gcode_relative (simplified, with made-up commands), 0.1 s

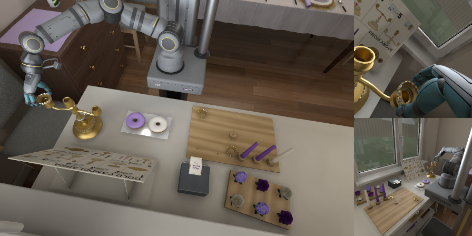R 417 -461 990, 0 -1 -100, 98 -22 0, 49, tips 12 7 105, 18 68 105, 3 68 105. Base. Camera 775 109 1597, -52 -3 -86, -15 99 5

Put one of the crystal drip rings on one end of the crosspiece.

G91 G1 X0.0 Y0.0 Z0.0 A0.0 B-0.8 C0.0 S33.9
